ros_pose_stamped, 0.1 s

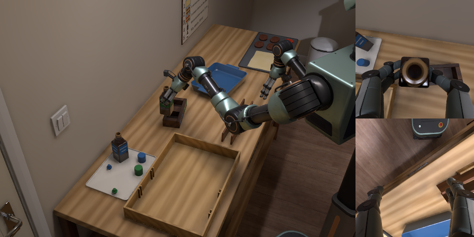R 536 -196 120, 0 0 -100, 0 100 0, 126, tips 0 -75 146, 12 74 147, -12 74 147. L 704 328 184, 41 33 -85, 62 -78 -1, 46, tips 0 31 145, 12 -31 147, -12 -31 147. Base. Camera -527 1080 1229, 65 -43 -63, -55 -83 0
right_pose: {position: {x: 0.5365, y: -0.1960, z: 0.1199}, orientation: {x: 0.000, y: -1.000, z: 0.000, w: 0.001}}
right_gripper: {position: 0.1261}
right_thumb: {thumb_x: 0.0000, thumb_y: -0.0749, thumb_z: 0.1456}
right_index: {index_x: 0.0115, index_y: 0.0736, index_z: 0.1467}
right_middle: {middle_x: -0.0115, middle_y: 0.0736, middle_z: 0.1467}
left_pose: {position: {x: 0.7042, y: 0.3278, z: 0.1838}, orientation: {x: -0.908, y: -0.316, z: -0.260, w: 0.094}}
left_gripper: {position: 0.0457}
left_thumb: {thumb_x: 0.0000, thumb_y: 0.0315, thumb_z: 0.1447}
left_index: {index_x: 0.0115, index_y: -0.0313, index_z: 0.1466}
left_middle: {middle_x: -0.0115, middle_y: -0.0313, middle_z: 0.1467}
base: {forward: 0.0000, left: 0.0000, turn_left: 0.000}

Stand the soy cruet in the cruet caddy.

right_pose: {position: {x: 0.5362, y: -0.1972, z: 0.1198}, orientation: {x: 0.000, y: -1.000, z: 0.001, w: 0.001}}
left_pose: {position: {x: 0.7039, y: 0.3263, z: 0.1854}, orientation: {x: -0.908, y: -0.316, z: -0.260, w: 0.093}}
left_gripper: {position: 0.0307}
left_thumb: {thumb_x: 0.0000, thumb_y: 0.0044, thumb_z: 0.1356}
left_index: {index_x: 0.0115, index_y: -0.0093, index_z: 0.1406}
left_middle: {middle_x: -0.0115, middle_y: -0.0093, middle_z: 0.1407}
base: {forward: 0.0266, left: -0.0370, turn_left: -0.022}
